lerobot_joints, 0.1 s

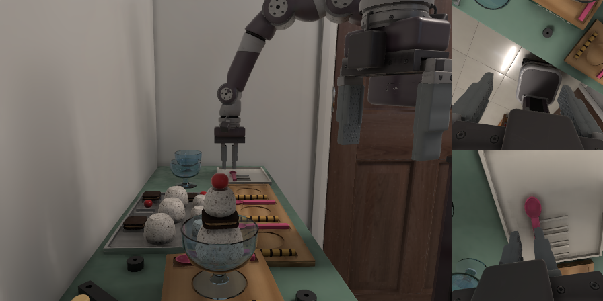R joints 39 58 24 73 0 25 71, 404 -469 46, 0 0 -100, -94 35 0, 21. L joints 0 32 22 86 0 40 0, 495 185 221, 0 0 -100, 0 -100 0, 94. Torso joints 807. Base. Camera 797 450 272, -38 -91 -18, -92 38 1
{"right_j1.pos": 39.2, "right_j2.pos": 58.2, "right_j3.pos": 24.0, "right_j4.pos": 73.0, "right_j5.pos": -0.2, "right_j6.pos": 24.9, "right_j7.pos": 71.4, "right_grip.pos": 22, "left_j1.pos": -0.3, "left_j2.pos": 31.9, "left_j3.pos": 22.2, "left_j4.pos": 86.0, "left_j5.pos": -0.1, "left_j6.pos": 39.9, "left_j7.pos": 0.4, "left_grip.pos": 100, "t1.pos": 807.5, "forward.pos": 0.0, "left.pos": 0.0, "turn_left.pos": 0.0}

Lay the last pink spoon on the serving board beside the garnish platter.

{"right_j1.pos": 38.7, "right_j2.pos": 58.9, "right_j3.pos": 25.8, "right_j4.pos": 74.0, "right_j5.pos": -0.1, "right_j6.pos": 21.5, "right_j7.pos": 71.9, "right_grip.pos": 22, "left_j1.pos": -0.4, "left_j2.pos": 31.9, "left_j3.pos": 22.2, "left_j4.pos": 85.9, "left_j5.pos": -0.1, "left_j6.pos": 39.9, "left_j7.pos": 0.5, "left_grip.pos": 100, "t1.pos": 807.5, "forward.pos": 0.0, "left.pos": 0.0, "turn_left.pos": 0.0}
